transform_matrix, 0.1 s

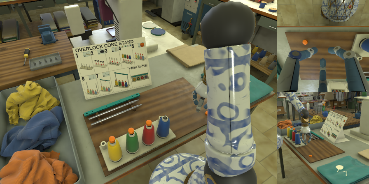R 357 -243 121, -1 1 -100, 51 86 1, 34, tips 0 -25 147, 22 12 146, -22 12 146. Base. Camera 28 261 732, 63 -33 -70, -47 -88 -1
matrix: -0.861 0.509 -0.009 0.357 0.509 0.861 0.015 -0.243 0.015 0.008 -1.000 0.121; gripper: 0.034; thumb: 0.000 -0.025 0.147; index: 0.022 0.012 0.146; middle: -0.022 0.012 0.146
base: 0.000 0.000 0.000

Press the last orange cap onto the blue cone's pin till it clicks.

matrix: -0.860 0.510 -0.004 0.355 0.510 0.860 0.005 -0.290 0.006 0.003 -1.000 0.092; thumb: 0.000 -0.025 0.146; middle: -0.022 0.013 0.146
